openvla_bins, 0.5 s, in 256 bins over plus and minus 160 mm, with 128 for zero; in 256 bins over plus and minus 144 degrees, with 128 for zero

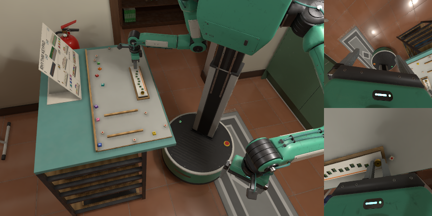R -176 -277 1510, -7 62 78, -18 -78 60, 21. L 263 257 792, -6 63 78, -87 -41 26, 110. Base. Camera 1063, 6 -63 -78

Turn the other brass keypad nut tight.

128 129 128 131 104 98 83 128 128 128 128 128 128 255 128 128 128
